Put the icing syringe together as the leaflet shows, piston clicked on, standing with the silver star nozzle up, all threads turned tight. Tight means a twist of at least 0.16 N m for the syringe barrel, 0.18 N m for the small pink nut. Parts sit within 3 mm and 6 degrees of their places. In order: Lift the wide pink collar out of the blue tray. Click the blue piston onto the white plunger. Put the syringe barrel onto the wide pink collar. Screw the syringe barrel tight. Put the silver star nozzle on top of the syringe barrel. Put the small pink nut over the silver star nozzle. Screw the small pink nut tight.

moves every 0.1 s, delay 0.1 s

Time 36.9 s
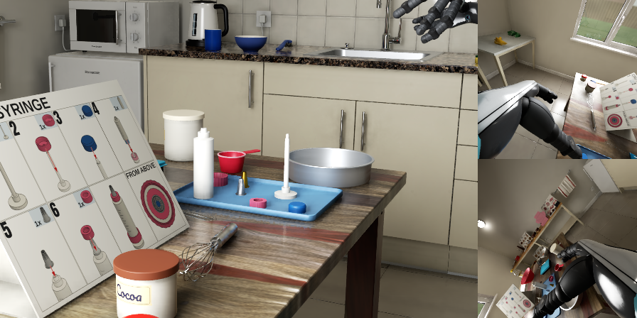C513 R620514698432503427432536564096t515488623i521606624m504606625e718558702 L576513575426567503482476595096t515512623i521394624m504394625e611447537

hold
Rm500498500
Ri498500500m500481499
Ri496500500m500456485
Ri495500500m501445462
Rm502459456
Ri498500500m502483469
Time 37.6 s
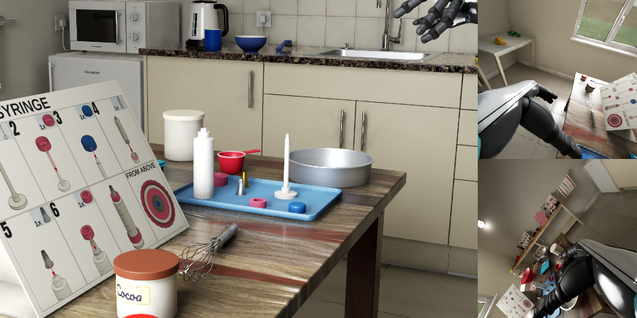C513 R620514698432503427432536565073t515488623i516605624m505548591e718558702 L576513575426567503482476595096t515512623i521394624m504394625e611447537

Rm501496487
Rm500499494
Rm500500496
Rm500500497 B503502503
B511506511
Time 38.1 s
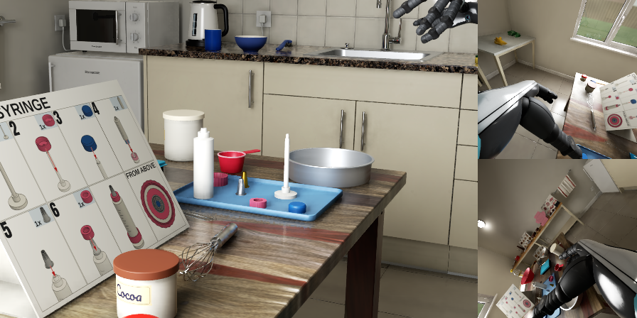C513 R620514697432503427432536564072t515488623i516605624m506544575e718558702 L576513575426567502482476595096t515512623i521394624m504394625e611447537

B522513521
B533520531
B541526540
B547530547
B552532551
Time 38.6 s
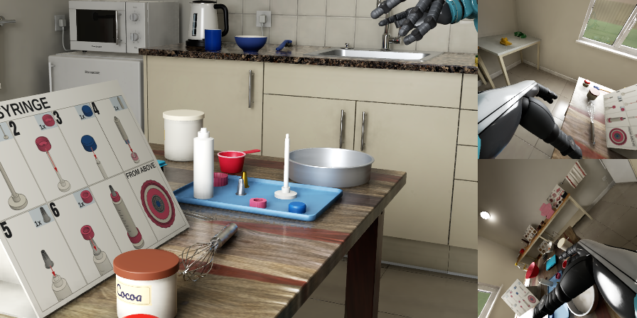C513 R589514685442503419425536555072t515488623i516605624m506544575e685558702 L561513558426567493470476592096t515512623i521394624m504394625e600447524

B554534553
B553534552
B550532550
B546529546
B539524539
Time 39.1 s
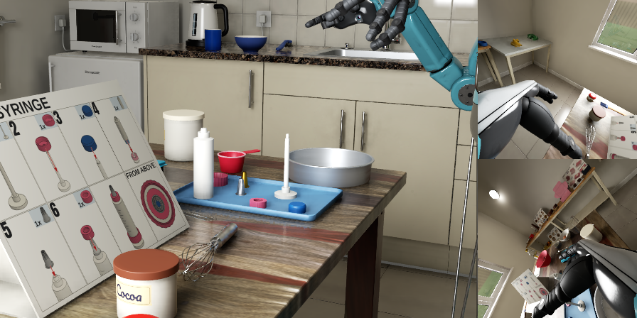C513 R544514659458503409416536540072t515488623i516605624m506544575e636558694 L541513529429567479453476585096t515512623i521394624m504394625e587447503

B531519530
B521512520
B510506510
hold
hold
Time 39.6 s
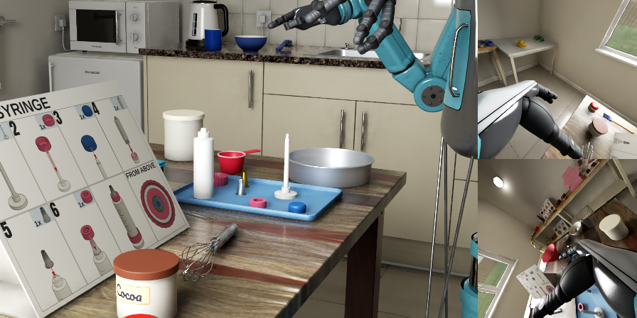C513 R530514648465503407413536534072t515488623i516605624m506544575e619558689 L536513518430567474447476581096t515512623i521394624m504394625e583447495

hold
hold
hold
hold
R495504500508497504500t500501500i500499500 L496502504509496497500t500499500i500501500m500501500e504496501
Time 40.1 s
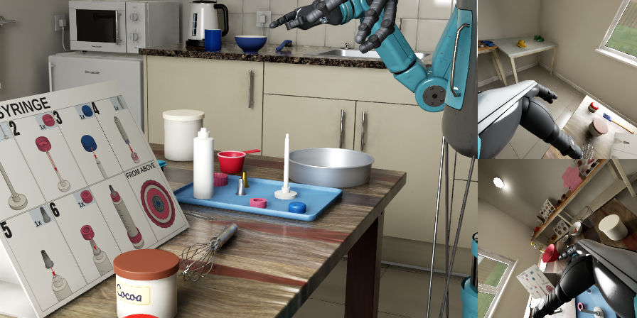C513 R531514648464503407413536534072t515488623i516605624m506544575e619558689 L536513518430567474447476581096t515512623i521394624m504394625e583447496

R489508500517493509500t500506502i500494502 L490504508520491493500t500494501i500506501m500507500e507498497
R484512501526489513500t500512501i500489501 L486505511530487491500t500489501i500511501m500512500
R482514501531487516500t500515501i500485501 L484507513536484491500t500485501i500514501m500512500
R481515500534486518500i500488500 L484509513539483492500t500487500i500512500m500512500
R480516499534485518500t500506500i499500500 L484509513540484494500t500488500i500511500m500512500
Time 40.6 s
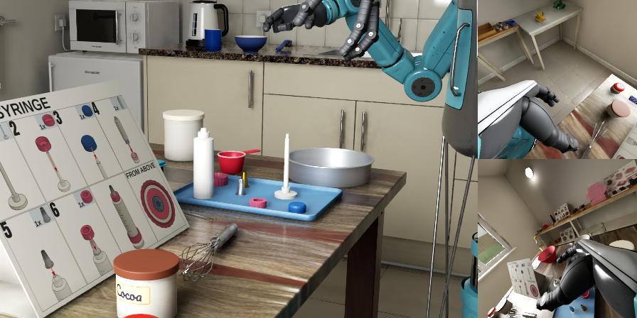C513 R524521648477539411403500525049t515503625i516589626m506544575e612550701 L530517525445583499426451546072t515496625i521410626m504408625e586452490

R481516499535485518500t500508500i500491500m500500499 L485509513540484496500t500488500i500511500m500512500
R481516499535486519500t500502500i500498500 L486510512540483497500t500494500i500510500m500512500
R482516498535486519500t500502500i500497500 L486511512539482498500t500496500i500505500m500505500
R482517497534486518500t500508500i500494500 L486512513539481499500t500497500i500504500m500504500
R482518497534486518500t501519498i501482498m500500497 L487512514539480500500t500497500i500502500
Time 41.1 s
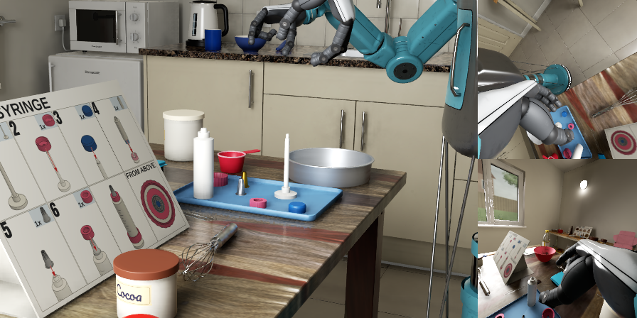C513 R515530648478576439406467492042t515508625i515586626m506544574e604542708 L523521532444575536418444488049t515486624i521422626m504422625e590467482

R483519497535486518500t500501500i500499500m500500501 L487512514538479500500t499500500m500501500
R484518497534486518500t500493500i500507500m500500501 L487512515538478499500t500494499i500505499m500503499
R484517497533486517500i499511500 L487513517537477498500t500498500i500500499m500501500
R487515498527489514500 L488513518537477497500i500499500
R491511498520492510500 L488512518535477496500m500499500
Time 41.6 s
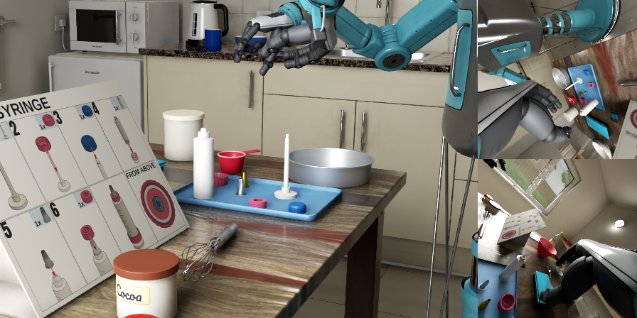C513 R505540649462591484426460446039t516510625i515584625m506544574e595535709 L515526541428545552434476429042t515482624i521425625m504425625e597486476

R495506499510495506500 L489510516529479495500m500499500
L491509515524482494500
R500501501500500500500 L492508514521484494500
L491508514519484492500
L490507515519483491500
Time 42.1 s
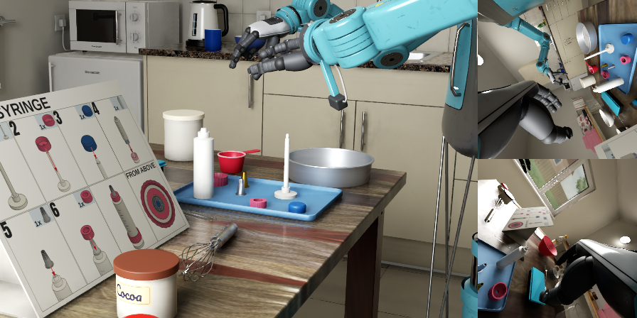C513 R503543649456590494432462437041t516509625i515585625m506544574e594533709 L508531548414531540467525409044t515483624i521424625m504424625e596488476

L490507516519483489500
L489507517519482487500
L487507519519482484500
L486507520518482482500e469492514
L484507522516481477500e461480521
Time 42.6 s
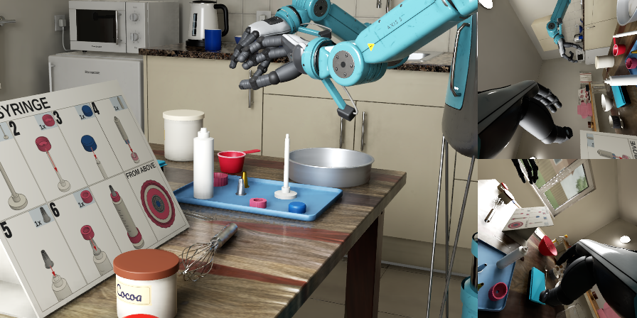C513 R503543649456590494432462437041t516509625i515585625m506544574e594533709 L502535556413544524506557418044t515483624i521424625m504424625e584486481

R500500500e500499500 L481508523514481473500e455467531
Re499502499 L478509524510482468500e454458540
L476509524506484464500e457447551
L479507522502488466500e465448555
L483504518499492474500e475456552
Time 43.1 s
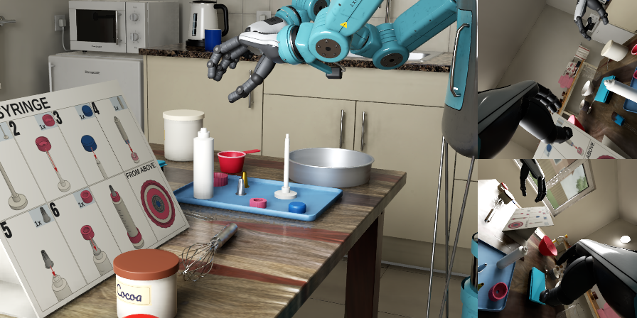C513 R503543649456590494432462437041t516509625i515585625m506544574e593534708 L492542567445583510560548436044t515483624i521424625m504423625e563465502

L490502511499495484500e486471537
L495500505499497493500e494486519
L499500501500499498500e498497506
hold
hold
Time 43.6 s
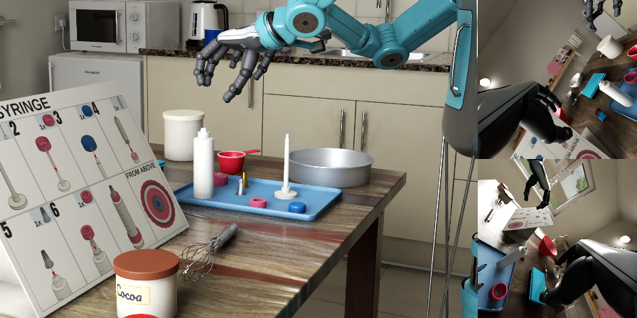C513 R503543649456590494432462437041t516509625i515585625m506544574e593534708 L490543570457590507569538438044t515483624i521424625m504423625e560457512

L500499500
R500499500 L500499500
Re497504500 L500499500e502499502
Re495508501 L500499500e502499503
Re492510502 Le504499504
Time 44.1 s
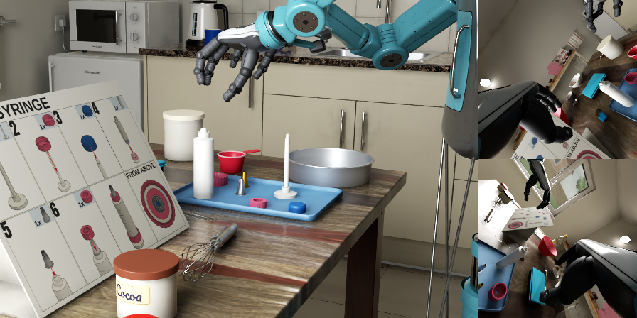C513 R503543649456590494432462437041t516509625i515585625m506544574e593535708 L490543570457590507569538438044t515483624i521424625m504423625e560457512

R500498500e491510503 Le505499505
Re490512502 Le505499505
Re489513502 Le506500505
Re488514502 Le507501505
Re487514502 Le508502505
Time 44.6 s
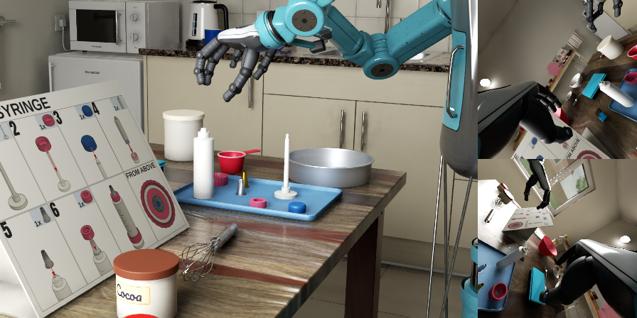C513 R503543649456590494432462437041t516509625i515585625m506544574e587542710 L490543570457590507569538438044t515483624i521424625m504423625e563457514

Re487513502 Le508502505
Re489511501 L500500500e507503504
R500500500e490509501 Le506504502
Re492508501 L500501499e505504500
R500501500 Le503504500
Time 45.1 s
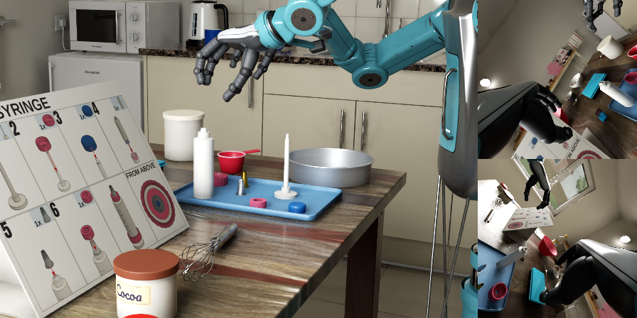C513 R503542649456590494432462437041t516509625i515585625m506544574e583547711 L490542570457590507569538438044t515483624i521424625m504423625e566459516

L500501500
hold
hold
R499502500
hold
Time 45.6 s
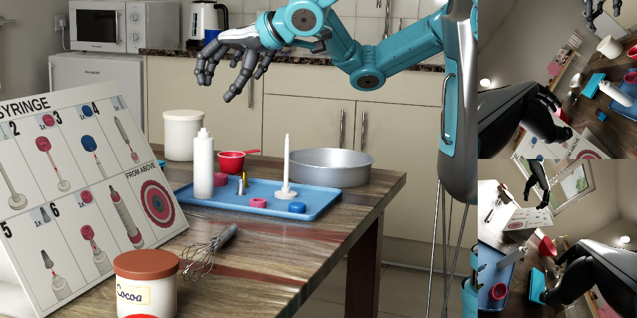C513 R503542649456590494432462437041t516509625i515585625m506544574e581548711 L490543570457590507569538438044t515483624i521424625m504423625e567460516

hold
R500500500 L500499500
R500499500e497502500 Le503501500
Re493505501 Le504503499
R500500500e491507501 L500501499500501500500e506506499
R500500500e492507501 Le506506498
